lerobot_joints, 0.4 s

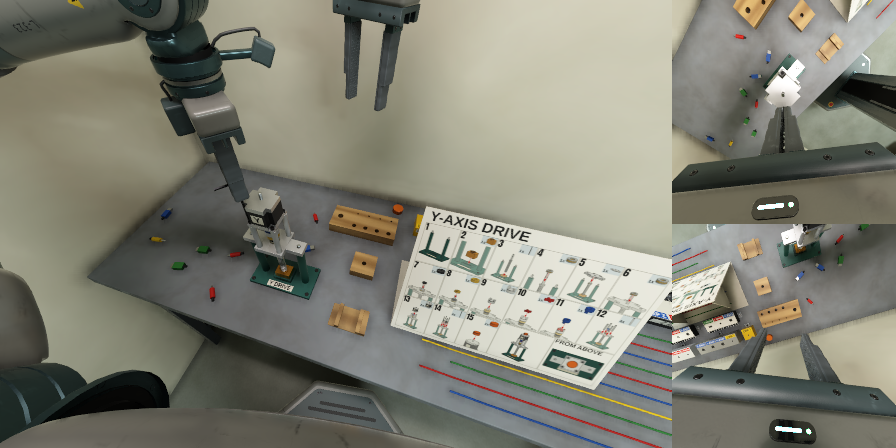R joints 131 3 -120 71 -42 83 89, 625 32 1188, -1 0 -100, 57 82 0, 60. L joints 110 50 -81 131 -64 99 -145, 418 223 1107, -1 1 -100, -76 -65 0, 3. Torso joints 677. Base. Head 9 50. Camera 132 14 1397, 63 10 -77, 15 -99 0
{"right_j1.pos": 131.2, "right_j2.pos": 2.6, "right_j3.pos": -119.9, "right_j4.pos": 70.7, "right_j5.pos": -41.9, "right_j6.pos": 83.4, "right_j7.pos": 88.6, "right_grip.pos": 47, "left_j1.pos": 110.1, "left_j2.pos": 49.8, "left_j3.pos": -81.3, "left_j4.pos": 130.9, "left_j5.pos": -64.1, "left_j6.pos": 99.5, "left_j7.pos": -145.0, "left_grip.pos": 2, "t1.pos": 676.7, "forward.pos": 0.0, "left.pos": 0.0, "turn_left.pos": 0.0, "pan.pos": 8.7, "tilt.pos": 50.0}

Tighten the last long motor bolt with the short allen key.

{"right_j1.pos": 131.2, "right_j2.pos": 2.6, "right_j3.pos": -119.9, "right_j4.pos": 70.7, "right_j5.pos": -41.9, "right_j6.pos": 83.4, "right_j7.pos": 88.6, "right_grip.pos": 47, "left_j1.pos": 116.9, "left_j2.pos": 50.4, "left_j3.pos": -89.8, "left_j4.pos": 130.8, "left_j5.pos": -63.3, "left_j6.pos": 94.8, "left_j7.pos": -89.5, "left_grip.pos": 0, "t1.pos": 676.7, "forward.pos": 0.0, "left.pos": 0.0, "turn_left.pos": 0.0, "pan.pos": 8.7, "tilt.pos": 49.8}
